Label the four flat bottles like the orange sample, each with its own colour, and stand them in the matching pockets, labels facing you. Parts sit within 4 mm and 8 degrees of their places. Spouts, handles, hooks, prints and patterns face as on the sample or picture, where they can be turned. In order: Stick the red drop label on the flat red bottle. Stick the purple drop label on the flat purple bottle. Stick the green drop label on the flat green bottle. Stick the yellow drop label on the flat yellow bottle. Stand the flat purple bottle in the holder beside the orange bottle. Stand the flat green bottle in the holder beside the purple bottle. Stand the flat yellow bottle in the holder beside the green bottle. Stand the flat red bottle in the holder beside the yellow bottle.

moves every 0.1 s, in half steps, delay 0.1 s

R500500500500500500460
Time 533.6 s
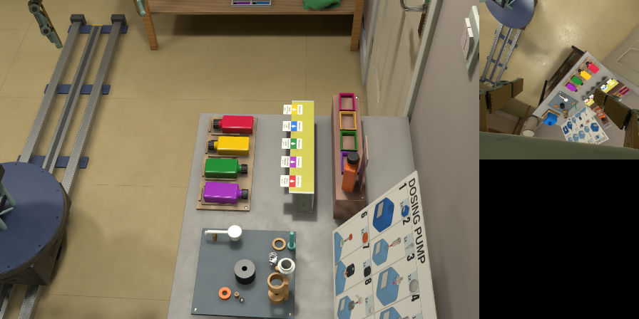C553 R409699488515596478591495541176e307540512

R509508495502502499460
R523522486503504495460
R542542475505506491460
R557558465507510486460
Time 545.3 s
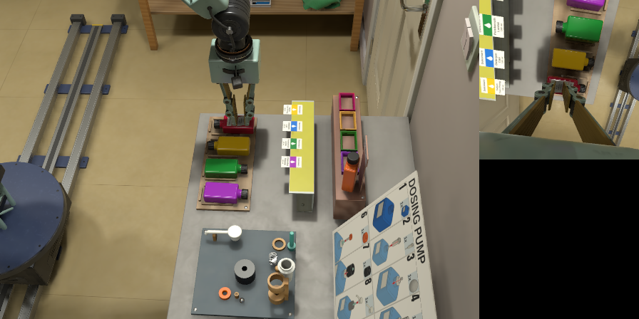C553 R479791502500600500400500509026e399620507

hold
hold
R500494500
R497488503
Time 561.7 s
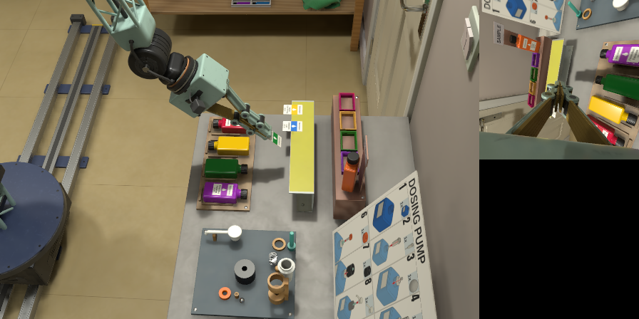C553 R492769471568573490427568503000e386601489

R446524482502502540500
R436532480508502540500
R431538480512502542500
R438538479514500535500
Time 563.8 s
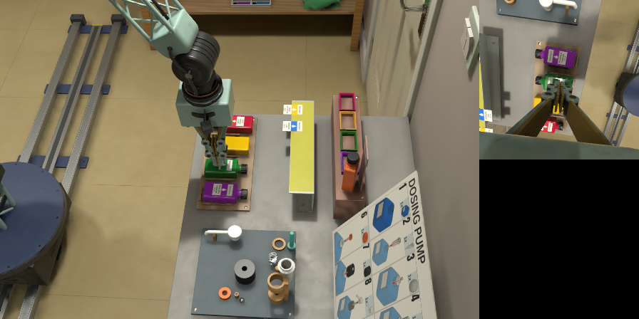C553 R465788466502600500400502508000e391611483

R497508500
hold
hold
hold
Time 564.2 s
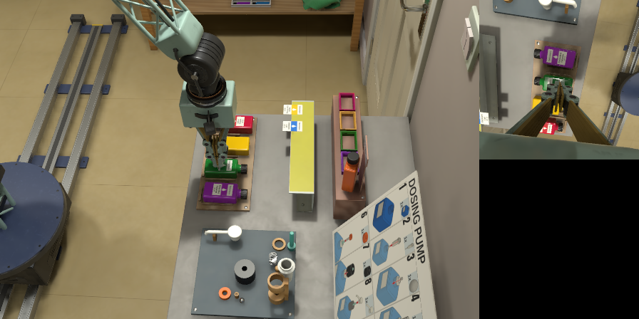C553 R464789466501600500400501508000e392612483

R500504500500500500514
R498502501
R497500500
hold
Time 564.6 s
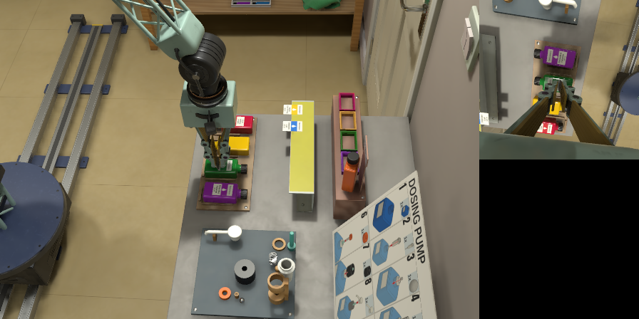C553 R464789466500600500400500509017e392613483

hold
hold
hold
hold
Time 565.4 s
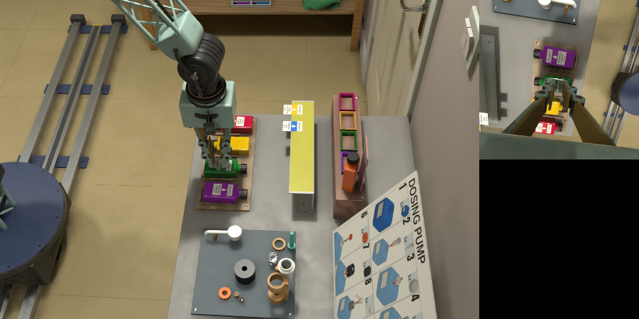C553 R464789465500600500400500508020e392613483

R494514499
hold
R497510500500500500512
R497506500
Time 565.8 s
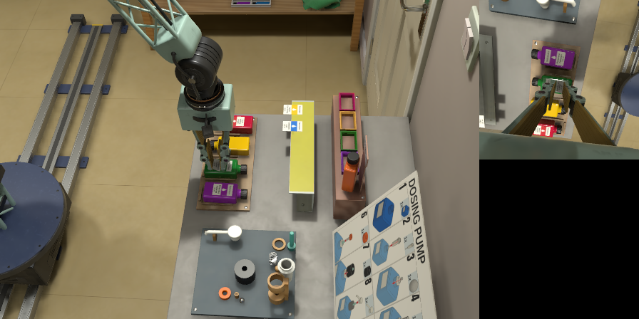C553 R463791465501600500400501508020e392613482

R497504500
hold
hold
hold
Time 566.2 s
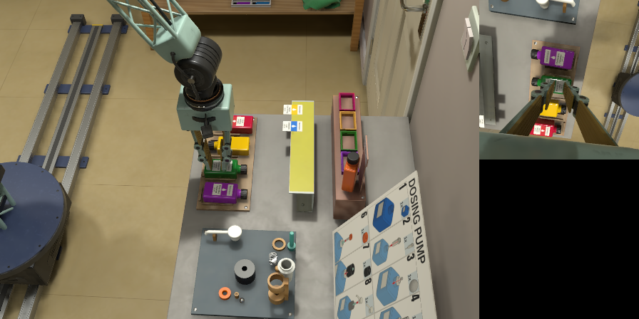C553 R463791465501600500400501508031e392613482

R500496500
R503488500
R516488500
R528496500
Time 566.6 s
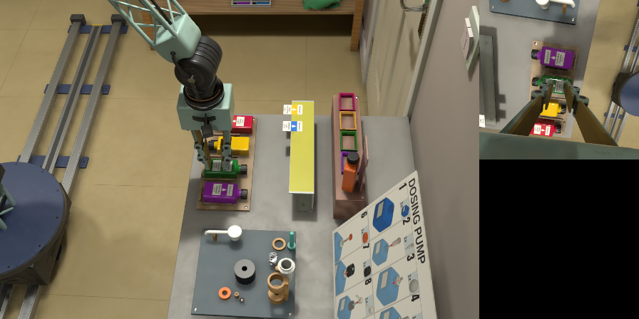C553 R463790465501600500400501509032e392612482

R524512498
R510522499
R500518500500500500500
hold
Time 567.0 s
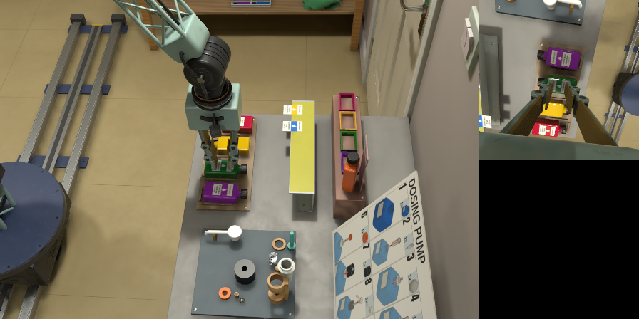C553 R467791465500600500400500508032e394616483

hold
R500490503499500496500
R505468509498500491500
R524458532496500477500
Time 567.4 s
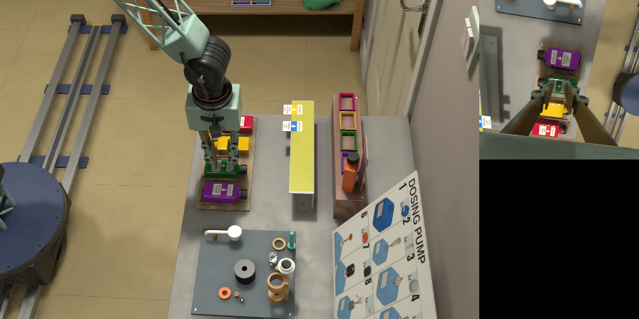C553 R467790465501600500400501508032e393615483

R546462555493498464500
R559478573491498455500
R564482580492498450500
R566486583495500447500
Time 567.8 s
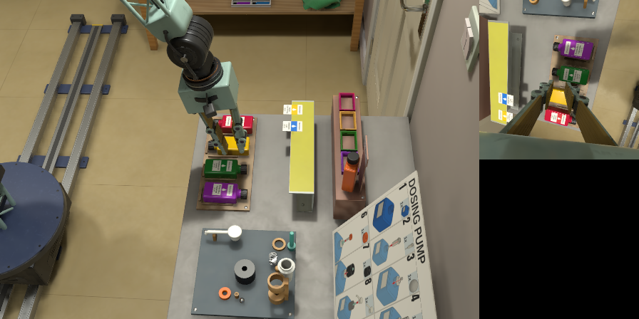C553 R475783475522597496403523507032e389605491

R568484584496498446500
R571486582498498444500
R578490581499498443500
R573494562500500450500
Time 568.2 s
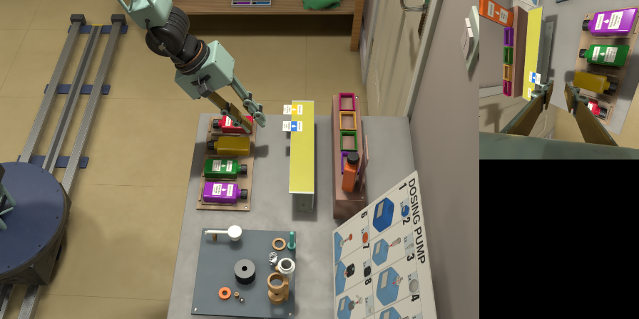C553 R489780491556583493417556505032e390604502

R557496543502500462500
R535496523502498475500
hold
R504500502
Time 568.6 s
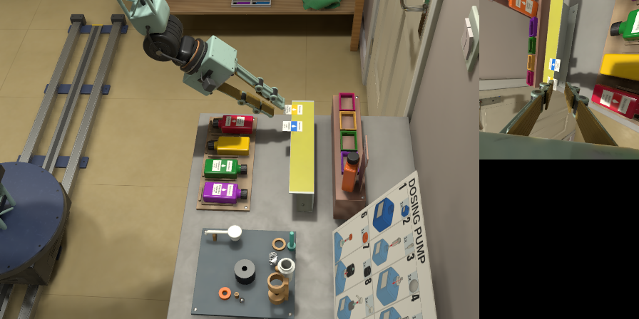C553 R501779501575566493434575506032e396613509

hold
hold
hold
R503500500
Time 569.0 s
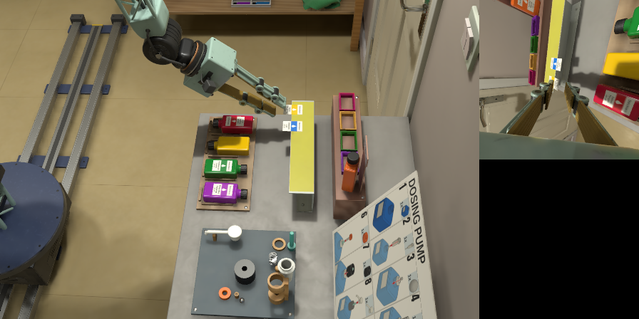C553 R501779501576564494436577505032e396614508

R514502498
R527504498
R527504498
R517502499500500500468
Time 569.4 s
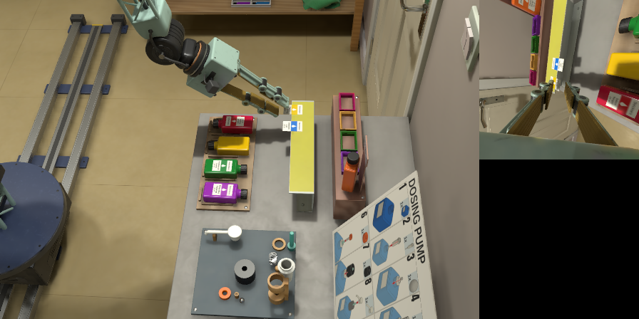C553 R504779501576564494436577505032e397615508

R509498498
R504500499
R503500500
hold
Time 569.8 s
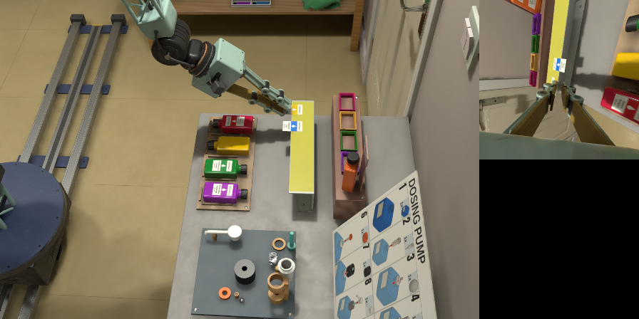C553 R506780500576565494436576505008e398616508

hold
hold
hold
R496482501
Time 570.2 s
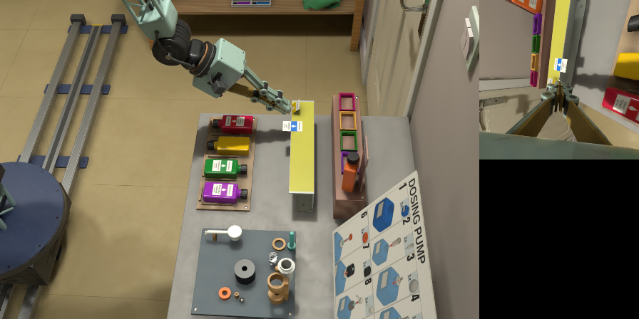C553 R507780500576564494436577505000e398616508

R490466501497500500500
R482454500490492503500
R475456498482484510500
R475472495473474517500
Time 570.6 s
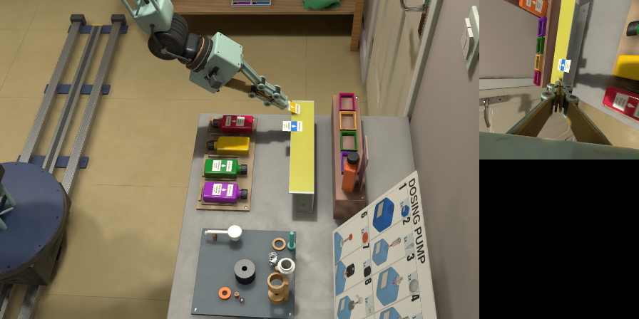C553 R505774500577564493436577502000e395611508

R471478493464464522500
R468482493458454527500
R467486491455448530500
R468488490458448530500
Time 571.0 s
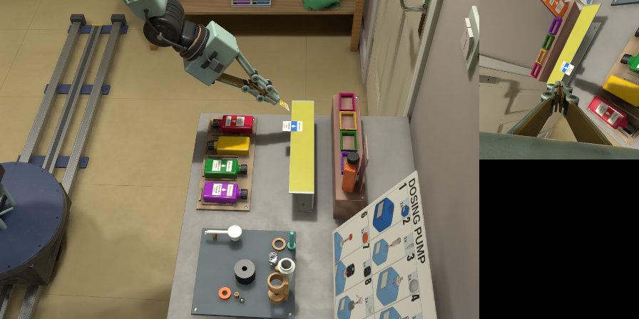C553 R499769499569572495430564468000e389602507

R474494488462448529500
R477498488466450528500
R480500488471454524500
R482502491475458521500
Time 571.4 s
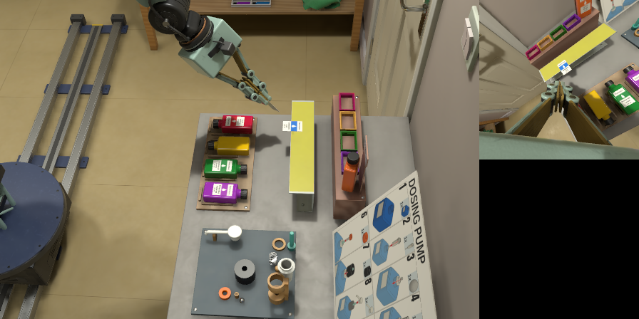C553 R493767497555583496440536428000e385597506

R485502492477460519500
R487502490480460519500
R488502489481458518500
R487504490484458518500
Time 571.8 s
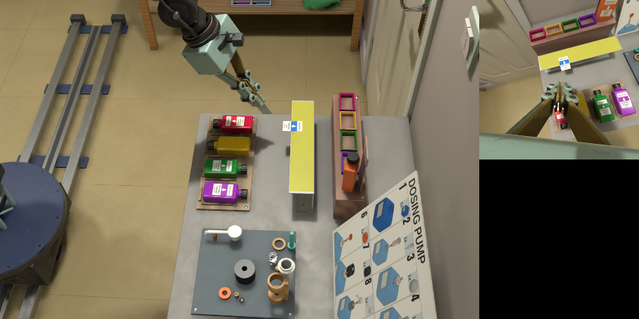C553 R490768495544590496462515409000e384596505

R485504492484456518500
R484506490484450521500
R483508489482442523500
R481510487483436527500
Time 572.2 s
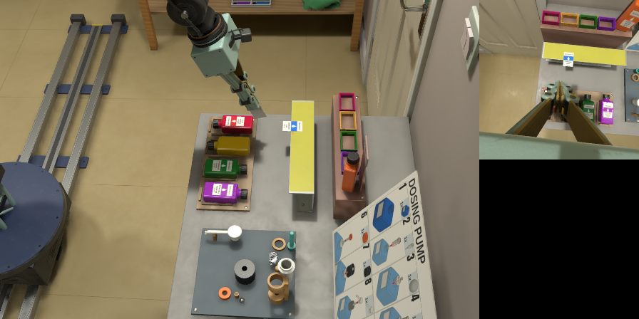C553 R487768493533594498492500400000e385597503

R480510485485432528500
R479512484487428529500
R477514485493426529500
R474516485496424529500
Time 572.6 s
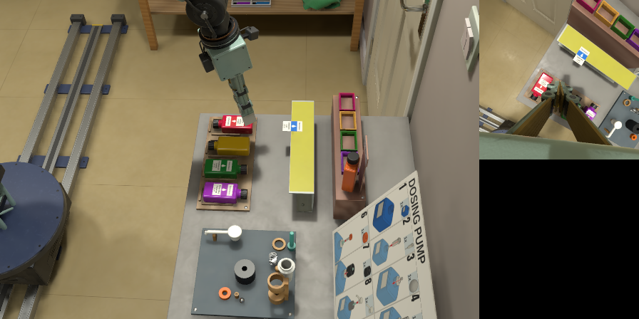C553 R483770490515599499541493409000e388602501

R474520485500422531500
R470520483503422531500
R472524482507426530500
R472524485510432528500
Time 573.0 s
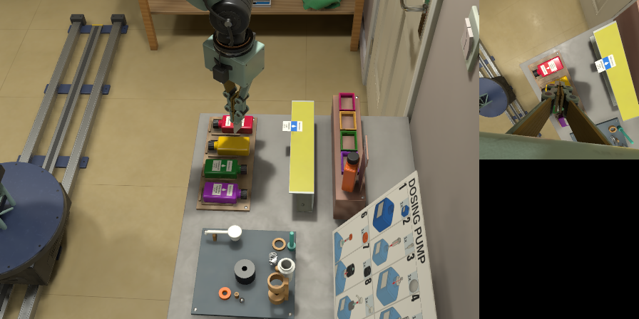C553 R477774487494600501583506445000e394612498

R474524488512444524500
R478520490510458518500
R484514493509470514500
R491508495505482509500
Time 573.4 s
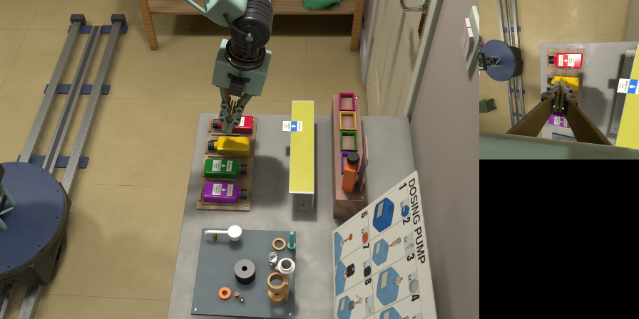C553 R472778484476597502596524484000e400623495

hold
hold
hold
hold
